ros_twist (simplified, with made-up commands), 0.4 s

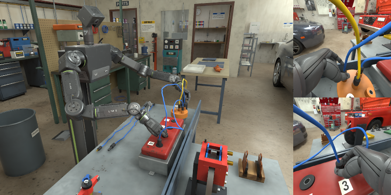R 646 -212 137, 42 51 -75, 76 -64 0, 19, tips 15 23 105, 14 55 105, 4 53 104, -9 36 47, -18 35 43. L 667 198 164, 8 -63 -77, -99 -10 -2, 17, tips 13 -18 105, 13 -60 105, 6 -37 60, -8 -34 54, -19 -33 47. Base. Camera 891 -1021 647, -37 86 -35, 92 38 -2

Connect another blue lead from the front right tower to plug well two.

right_twist: {linear: {x: -0.050, y: -0.048, z: 0.025}, angular: {x: -0.26, y: -0.12, z: 0.09}}
right_gripper: {position: 0.037}
right_thumb: {thumb_x: -0.001, thumb_y: -0.019, thumb_z: -0.003}
right_index: {index_x: 0.010, index_y: 0.023, index_z: 0.000}
right_middle: {middle_x: 0.002, middle_y: 0.022, middle_z: 0.002}
right_ring: {ring_x: 0.000, ring_y: -0.006, ring_z: 0.015}
right_little: {little_x: -0.001, little_y: -0.004, little_z: 0.008}
left_twist: {linear: {x: -0.046, y: 0.062, z: 0.026}, angular: {x: 0.11, y: -0.10, z: 0.04}}
left_gripper: {position: 0.021}
left_thumb: {thumb_x: -0.001, thumb_y: -0.007, thumb_z: 0.001}
left_index: {index_x: -0.002, index_y: 0.003, index_z: 0.001}
left_middle: {middle_x: 0.000, middle_y: 0.000, middle_z: 0.000}
left_ring: {ring_x: 0.000, ring_y: 0.000, ring_z: 0.000}
left_little: {little_x: 0.002, little_y: 0.002, little_z: 0.006}
cmd_vel: {linear: {x: 0.000, y: 0.000}, angular: {z: 0.000}}
